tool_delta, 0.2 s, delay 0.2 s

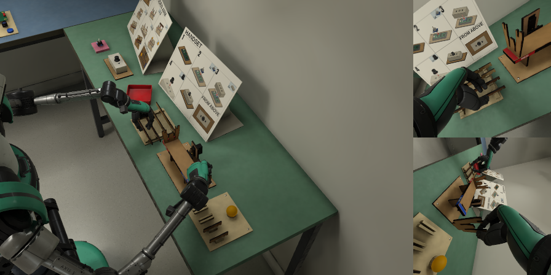R 42 1101 784, 51 77 39, -45 -15 88, 0, tips 15 39 124, 17 53 125, 7 44 63, -10 41 57, -22 41 51. L -207 1197 1102, 8 98 -16, -88 -1 -48, 14, tips 15 -32 125, 23 -61 125, 6 -61 125, -10 -40 66, -22 -39 60. Base. Camera 1266, 3 75 66, 100 -4 0

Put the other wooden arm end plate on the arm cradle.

R499575511500500500500t502511496i501489496m500500500r500500500l501499500 L500500500500500500501t500500500i501500500m500500500r500500500l500500500 B500500500
